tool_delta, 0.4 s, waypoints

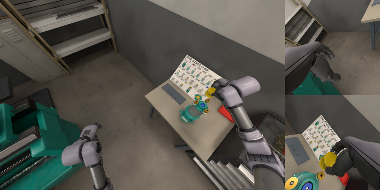R 463 531 329, 0 100 0, 44 0 90, 48, tips 14 16 124, 23 79 125, 5 78 125, -12 43 56, -28 40 51. L -286 659 82, -5 100 -2, 12 -1 -99, 60, tips 15 -10 125, 24 -84 126, 5 -84 125, -14 -85 122, -36 -84 109. Base. Camera 1643, 0 87 49, 100 0 0

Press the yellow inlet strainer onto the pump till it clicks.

R509448497500500508485t504531492i499483497m500485496r500500500l500500500 L501500500500500500501t500500500i500500500r500500500l500500500 B500500500
